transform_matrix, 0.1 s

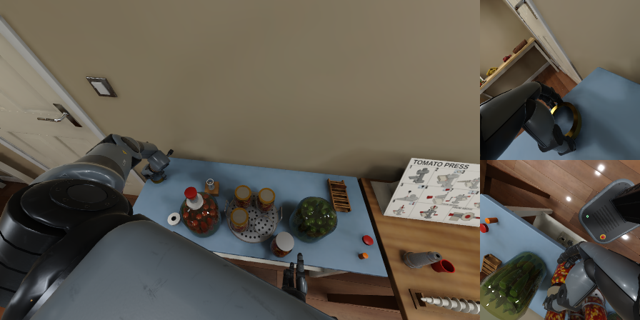R 269 -118 142, 97 16 -21, -19 -11 -98, 70, tips 17 4 124, 28 90 125, 6 91 125, -13 40 67. L 381 657 18, 1 0 -100, 21 -98 0, 68, tips 17 -2 123, 27 -87 125, 6 -88 125, -13 -40 66. Base. Head 25 53. Camera 118 31 834, 54 25 -80, 42 -91 0
right matrix: 0.181 -0.190 0.965 0.269 -0.980 -0.115 0.161 -0.118 0.080 -0.975 -0.207 0.142; gripper: 0.070; thumb: 0.017 0.004 0.124; index: 0.028 0.090 0.125; middle: 0.006 0.091 0.125; ring: -0.013 0.040 0.067
left matrix: 0.977 0.212 0.007 0.381 0.212 -0.977 0.003 0.657 0.007 -0.002 -1.000 0.018; gripper: 0.068; thumb: 0.017 -0.002 0.123; index: 0.027 -0.087 0.125; middle: 0.006 -0.088 0.125; ring: -0.013 -0.040 0.066
base: 0.000 0.000 0.000
head: 0.435 0.926

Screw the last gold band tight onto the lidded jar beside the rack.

right matrix: 0.388 -0.083 0.918 0.272 -0.909 -0.198 0.366 -0.138 0.151 -0.977 -0.152 0.137; gripper: 0.096; thumb: 0.017 -0.011 0.123; index: 0.029 0.104 0.125; middle: 0.006 0.105 0.125; ring: -0.013 0.041 0.066
left matrix: 0.977 0.212 0.008 0.380 0.212 -0.977 0.003 0.658 0.008 -0.002 -1.000 0.018; gripper: 0.051; thumb: 0.020 -0.041 0.118; index: 0.026 -0.074 0.125; middle: 0.006 -0.074 0.123; ring: -0.013 -0.040 0.063
